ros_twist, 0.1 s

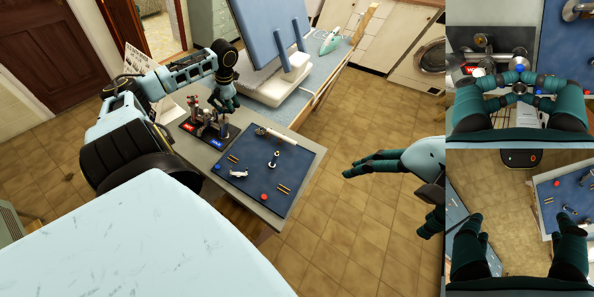R 411 -18 332, 0 0 -100, 0 100 0, 112, tips 19 -66 131, 19 66 131, -19 66 131, -19 -66 131. L 413 491 164, 0 0 -100, 31 -95 0, 0, tips 19 8 109, 19 -8 109, -19 -8 109, -19 8 109. Base. Head 54 53. Camera 97 62 634, 35 48 -81, 81 -59 0

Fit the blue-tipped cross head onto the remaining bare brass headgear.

right_twist: {linear: {x: 0.000, y: 0.000, z: 0.000}, angular: {x: 0.00, y: 0.00, z: 0.00}}
right_gripper: {position: 0.112}
right_thumb: {thumb_x: 0.000, thumb_y: 0.000, thumb_z: 0.000}
right_index: {index_x: 0.000, index_y: 0.000, index_z: 0.000}
right_middle: {middle_x: 0.000, middle_y: 0.000, middle_z: 0.000}
right_ring: {ring_x: 0.000, ring_y: 0.000, ring_z: 0.000}
left_twist: {linear: {x: -0.001, y: 0.000, z: -0.037}, angular: {x: -0.02, y: 0.02, z: 0.00}}
left_gripper: {position: 0.000}
left_thumb: {thumb_x: 0.000, thumb_y: 0.000, thumb_z: 0.000}
left_index: {index_x: 0.000, index_y: 0.000, index_z: 0.000}
left_middle: {middle_x: 0.000, middle_y: 0.001, middle_z: -0.010}
left_ring: {ring_x: 0.000, ring_y: 0.000, ring_z: 0.000}
cmd_vel: {linear: {x: 0.000, y: 0.000}, angular: {z: 0.00}}
head: {pan: 0.00, tilt: 0.00}
